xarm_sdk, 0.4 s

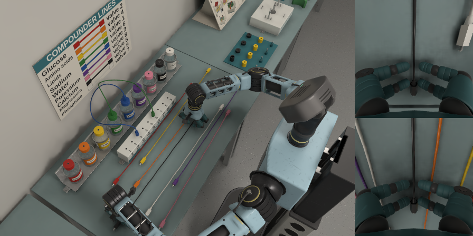R 476 -91 -4, 0 0 -100, 100 -1 0, 13, tips 19 -15 109, 19 15 109, -19 15 109, -19 -15 109. L 484 435 -4, 0 0 -100, -100 2 0, 14, tips 19 15 109, 19 -15 109, -19 -15 109, -19 15 109. Base. Camera 109 665 1281, 29 -48 -83, -85 -53 1
right.set_servo_cartesian([475.8, -91.1, -3.7, -179.8, 0.2, 89.4])
right.set_gripper_position(100)
right.move_thumb(18.6, -14.7, 109.1)
right.move_index(18.6, 14.6, 108.9)
right.move_middle(-18.6, 14.8, 108.9)
right.move_ring(-18.6, -15.0, 109.1)
left.set_servo_cartesian([483.7, 435.2, -3.5, -179.8, -0.1, -91.1])
left.set_gripper_position(103)
left.move_thumb(18.6, 15.1, 108.8)
left.move_index(18.6, -14.6, 108.9)
left.move_middle(-18.6, -15.0, 109.1)
left.move_ring(-18.6, 14.9, 109.2)
base.move(0.0, 0.0, 0.0)

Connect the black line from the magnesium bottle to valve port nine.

right.set_servo_cartesian([475.3, -90.8, -10.9, -179.8, 0.2, 89.4])
right.set_gripper_position(103)
right.move_thumb(18.6, -14.5, 109.6)
right.move_index(18.6, 14.6, 109.6)
right.move_middle(-18.6, 14.3, 109.1)
right.move_ring(-18.6, -15.4, 109.0)
left.set_servo_cartesian([483.1, 434.9, -9.7, -179.9, -0.2, -91.0])
left.set_gripper_position(102)
left.move_thumb(18.6, 15.8, 109.3)
left.move_index(18.6, -14.4, 108.8)
left.move_middle(-18.6, -14.4, 108.9)
left.move_ring(-18.6, 15.1, 109.6)
base.move(-0.1, -0.1, 0.0)
